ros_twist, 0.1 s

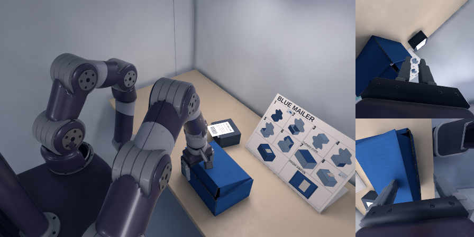R 447 75 170, 8 0 -100, -100 0 -8, 94. L 436 263 163, 90 -1 -45, 37 58 73, 24. Base. Camera 77 -409 951, 38 65 -66, 85 -53 -3

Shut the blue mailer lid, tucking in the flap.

right_twist: {linear: {x: -0.004, y: -0.004, z: -0.002}, angular: {x: 0.00, y: 0.00, z: 0.00}}
right_gripper: {position: 0.094}
left_twist: {linear: {x: 0.000, y: 0.000, z: 0.000}, angular: {x: 0.00, y: 0.00, z: 0.00}}
left_gripper: {position: 0.024}
cmd_vel: {linear: {x: 0.000, y: 0.000}, angular: {z: 0.00}}
